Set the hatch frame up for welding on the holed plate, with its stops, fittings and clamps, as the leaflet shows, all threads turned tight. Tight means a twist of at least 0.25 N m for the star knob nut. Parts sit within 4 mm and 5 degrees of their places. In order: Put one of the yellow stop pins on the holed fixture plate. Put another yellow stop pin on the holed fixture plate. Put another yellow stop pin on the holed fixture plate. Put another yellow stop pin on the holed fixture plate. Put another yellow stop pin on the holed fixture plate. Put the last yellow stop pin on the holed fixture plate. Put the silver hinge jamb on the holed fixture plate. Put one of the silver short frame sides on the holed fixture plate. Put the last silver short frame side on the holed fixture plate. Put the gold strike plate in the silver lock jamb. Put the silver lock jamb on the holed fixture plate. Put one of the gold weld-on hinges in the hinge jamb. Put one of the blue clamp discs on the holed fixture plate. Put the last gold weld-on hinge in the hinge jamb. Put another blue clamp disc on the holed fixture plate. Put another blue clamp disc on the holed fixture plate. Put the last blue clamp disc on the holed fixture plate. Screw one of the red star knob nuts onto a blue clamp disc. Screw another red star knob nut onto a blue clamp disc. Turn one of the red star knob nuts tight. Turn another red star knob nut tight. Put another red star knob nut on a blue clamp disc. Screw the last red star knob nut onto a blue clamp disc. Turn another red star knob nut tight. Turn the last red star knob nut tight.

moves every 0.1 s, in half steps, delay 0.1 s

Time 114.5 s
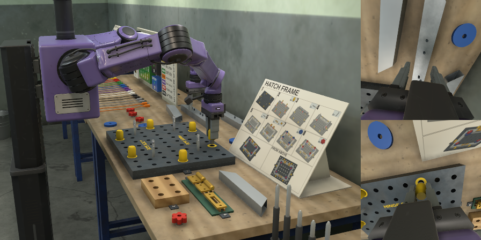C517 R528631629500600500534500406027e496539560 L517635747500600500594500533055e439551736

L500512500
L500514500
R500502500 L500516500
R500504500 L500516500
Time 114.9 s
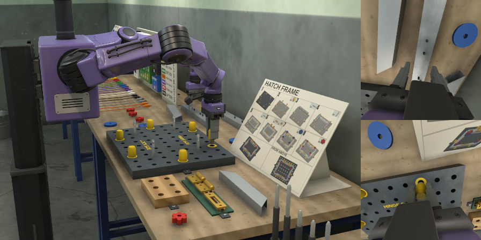C517 R528631629500600500534500406027e496539560 L517637747500600500594500533055e439553735

R499508499 L500514500
R499510499 L500514500
R499512499 L500514500
R500514500 L500514500
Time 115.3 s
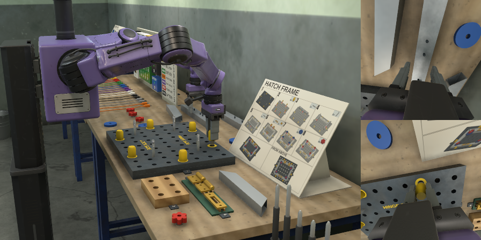C517 R528632629500600500534500406027e496539560 L517639747500600500594500533055e440554735

R500514500 L500514500
R500514500 L500514500
R500514500e504514499 L500514500
R500516500 L500514500
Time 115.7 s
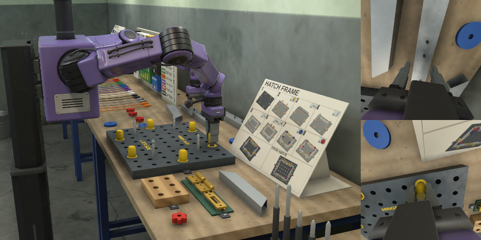C517 R528634629500600500534500406027e497540561 L517641747500600500594500533055e440555735

R500516500 L500514500
R500514500 L500514500
R500510500 L500510500
hold
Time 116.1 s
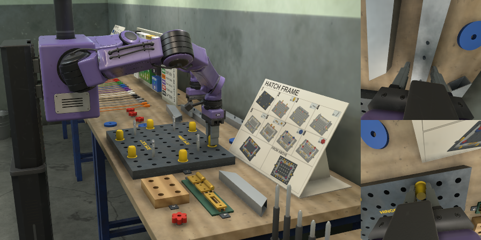C517 R528637629500600500534500406027e497543561 L517643747500600500594500533055e441556734

hold
hold
R500500500500500500513 L500500500500500500475
hold
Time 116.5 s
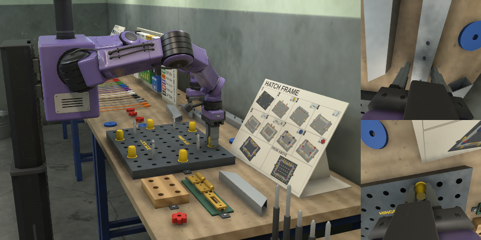C517 R528638629500600500534500406027e497543561 L517644747500600500594500533050e441557734

hold
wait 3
R499486499 L500486500
R499470499 L500468497500498500500
R500448500 L499432484500486500500
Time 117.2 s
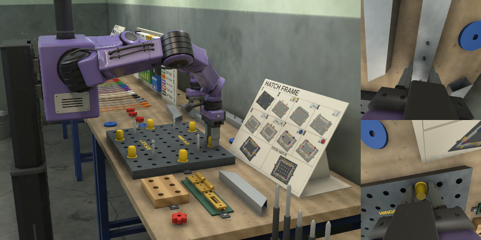C517 R528637629500600500534500406040e497542561 L517644747500600500594500533040e441556735

R499434496 L498398466500470500500
R500438489501504499500 L494372435500442500500
R501456475501510499500e491480473 L492368406500418500500
R508478449500522500500e489488456 L491388378500392500500
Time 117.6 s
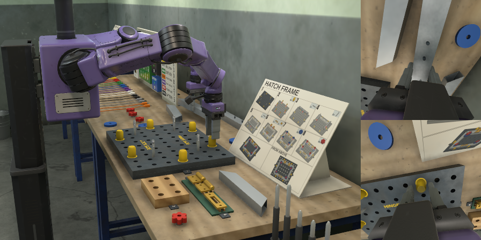C517 R528628628500600500534500406040e496537558 L517630742500600500587500549040e438546736

R517490419500536500503e485490437 L490416357500374500500
R526496384500552500500e478488417 L488450345500364500500
R530498358500564500500e470488403 L489472341500360500500
R532500343500572500500e463494395 L486486341500358500500
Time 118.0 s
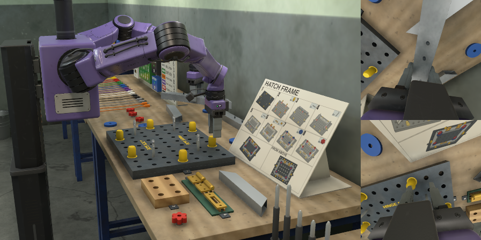C517 R530626619500600500519500402043e494536551 L516619724500600500547500588040e437538734

R533500336500576500504e457500395 L486492341500358500500
R535500334500576500500e453504399 L488492340499358499500
R533500333500576500500e450506405 L488494340499358499500
R533500333500576500500e448514409 L486494341500356500500
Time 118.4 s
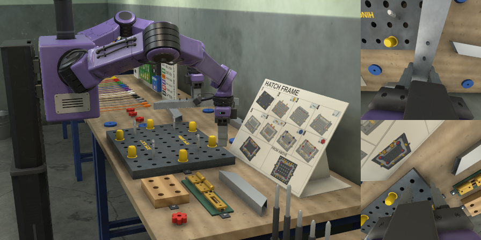C517 R535626595501600500481500402047e488535535 L515618701500600500473500596040e440534728

R533500333499578501504e449518419 L486494341500356500500
R533500333499578501500e450522426 L486496341499356501500
R533500333499578501500 L488496342499358499500
R535500334500576500500 L489496350499366499500
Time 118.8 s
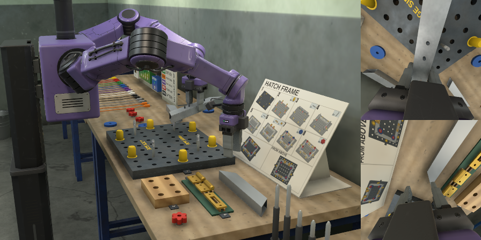C517 R541626570500600500444500417051e480538522 L513618677500600501414500550040e447532718

R533500336500574500503 L490496362499376499500
R531502348499570499500e470522465 L492496388497400500500
R526506367497560500500e480522475 L493500416497426500500e520502446
R519522400497546500500 L495518450499456501500e516510464
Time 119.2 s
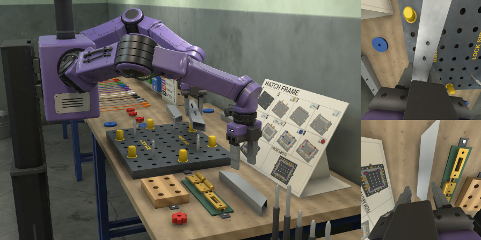C517 R546627542500600501414501449054e473542513 L511618653500600500402500479040e453532704

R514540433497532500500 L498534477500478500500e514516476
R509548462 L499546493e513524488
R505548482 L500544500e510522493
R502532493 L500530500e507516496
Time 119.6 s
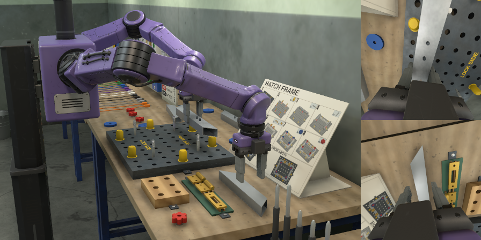C517 R549631532500600500407500464054e473544513 L511622649500600500406500466040e455534702

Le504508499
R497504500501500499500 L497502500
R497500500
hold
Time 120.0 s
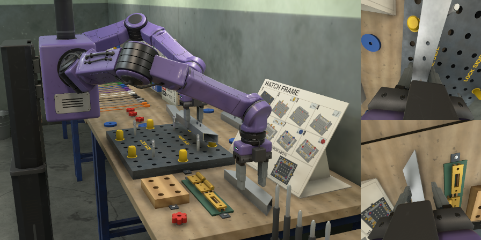C517 R549635531500600500406500465054e474545513 L511627649500600500406500466040e456536701

hold
R508492506
R517486509500502500500
R526480517
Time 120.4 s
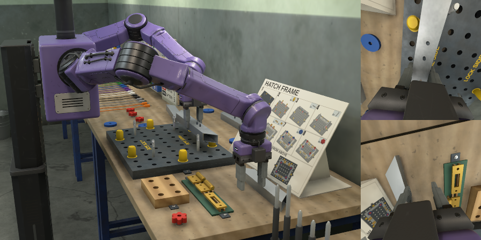C517 R549635531500600500406500465054e474545513 L511627649500600500406500466040e456536701

R532480520
R532490520500502500500
R525502515
R517512509500502500500
